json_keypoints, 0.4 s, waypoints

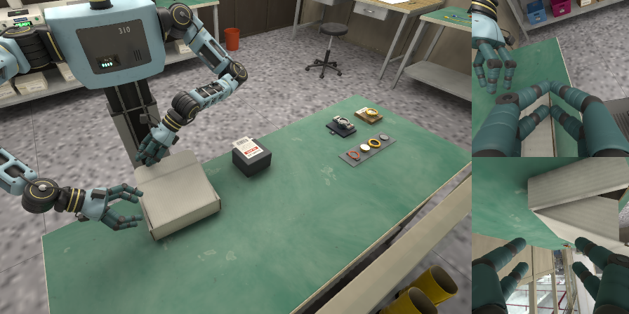R 539 -134 150, 20 79 -58, -95 30 8, 60, tips 19 -38 131, 19 38 131, -19 38 131, -19 -38 131. L 393 -58 187, 6 -78 -62, -97 11 -22, 0, tips 18 6 131, 19 -6 132, -19 -9 131, -19 7 130. Base. Camera 1033 -84 752, -62 35 -70, 50 86 -1
{"right": {"points": [514.3, -228.1, 220.2, 576.7, -145.8, 147.3, 500.7, -121.6, 153.4], "thumb": [18.7, -37.9, 130.9], "index": [18.6, 38.3, 131.0], "middle": [-18.6, 37.9, 131.3], "ring": [-18.6, -38.3, 131.2]}, "left": {"points": [386.5, 35.3, 261.6, 383.6, -57.3, 184.6, 403.0, -59.5, 189.1], "thumb": [18.3, 5.9, 131.4], "index": [18.6, -6.4, 131.6], "middle": [-18.6, -8.9, 130.6], "ring": [-18.6, 6.7, 130.4]}, "base": [0.0, 0.0, 0.000]}

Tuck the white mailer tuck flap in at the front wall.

{"right": {"points": [555.5, -174.1, 180.5, 600.0, -87.5, 99.8, 536.5, -56.5, 138.0], "thumb": [18.7, -37.2, 130.8], "index": [18.6, 39.1, 131.0], "middle": [-18.6, 38.3, 131.3], "ring": [-18.6, -38.2, 131.4]}, "left": {"points": [383.5, 36.0, 256.1, 380.9, -56.3, 178.8, 400.1, -58.8, 183.8], "thumb": [18.3, 2.4, 129.8], "index": [18.6, -1.4, 128.5], "middle": [-18.6, -4.3, 128.8], "ring": [-18.6, 4.6, 129.8]}}
